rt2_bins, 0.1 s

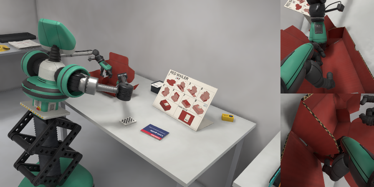R 633 -114 35, 64 -14 -76, 11 99 -8, 0, tips 17 36 106, 20 50 105, 6 45 62, -11 43 56, -22 42 51. L 569 38 105, 4 -3 -100, -15 99 -4, 30, tips 16 -16 107, 16 -78 108, 6 -44 74, -10 -40 66, -21 -39 60. Base. Camera -775 -1327 858, 73 54 -42, 62 -78 6

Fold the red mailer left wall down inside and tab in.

0 128 128 128 128 128 128 255 128 128 128 128 128 128 128 128 128 128 128 128 128 128 128 116 126 134 123 122 136 177 128 128 128 128 128 128 128 128 128 128 128 128 128 128 128 128 128 128
